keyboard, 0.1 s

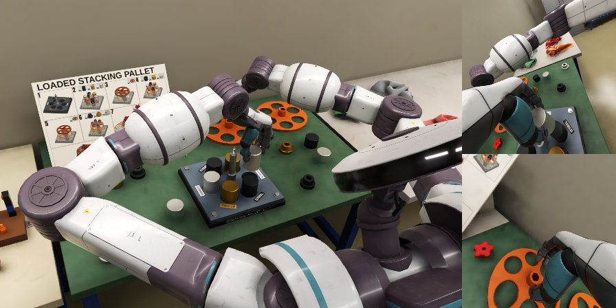R 58 849 1288, -1 100 0, -61 0 79, 55, tips 21 20 153, 34 95 155, 9 95 154. L 120 731 922, 0 100 -1, -63 -1 -77, 40, tips 22 -29 153, 34 -89 154, 9 -90 154. Base. Camera 921, 5 63 78, 100 -8 0

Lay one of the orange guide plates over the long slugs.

L> d2 f2 w14 x14
